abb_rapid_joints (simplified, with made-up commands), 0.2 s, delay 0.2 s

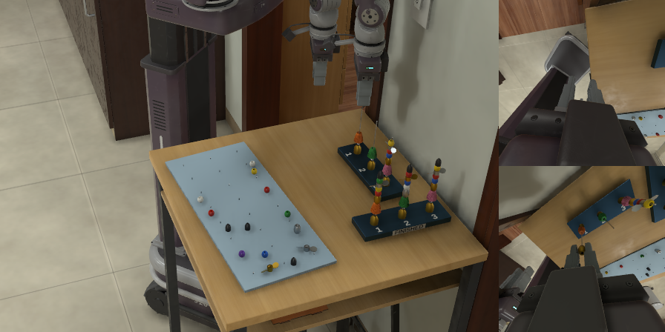R joints -10 36 29 97 0 18 -16, 426 -123 975, 0 0 -100, 45 -90 0, 14. L joints -40 22 65 92 5 1 64, 256 24 907, -1 0 -100, 48 -88 -1, 26. Torso joints 857. Camera 889 -1619 1937, -36 71 -60, 89 46 1
T_ROB_R: MoveAbsJ [-10.3,36.0,29.0,96.5,0.1,18.4,-16.2], v10, fine, tool0;
T_ROB_R: g_MoveTo 13.9;
T_ROB_L: MoveAbsJ [-40.1,21.8,65.2,92.3,4.6,1.1,63.9], v10, fine, tool0;
T_ROB_L: g_MoveTo 26.5;
Set_torso [857.3];

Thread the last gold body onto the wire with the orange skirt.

T_ROB_R: MoveAbsJ [-10.4,41.3,30.6,93.3,0.0,14.6,-16.1], v150, fine, tool0;
T_ROB_R: g_MoveTo 10.3;
